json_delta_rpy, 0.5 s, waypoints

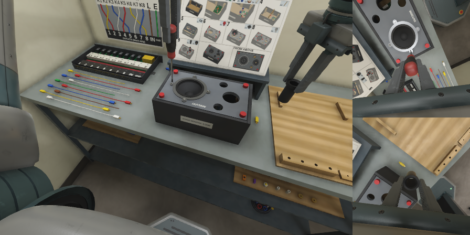R 594 -170 1036, 0 0 -100, -86 -51 0, 41. L 590 213 1115, 0 0 -100, -94 33 0, 28. Base. Camera 128 27 1322, 60 22 -77, 34 -94 0

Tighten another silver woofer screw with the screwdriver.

{"right": {"position": {"x": 0.0, "y": -0.1, "z": -0.2}, "grip": 0.24}, "left": {"position": {"x": 1.2, "y": -1.2, "z": -0.3}, "rotation": {"roll": 0.1, "pitch": -0.3, "yaw": 67.6}, "grip": 0.14}, "base": {"forward": -0.1, "left": -0.2, "turn_left": 0.0}}
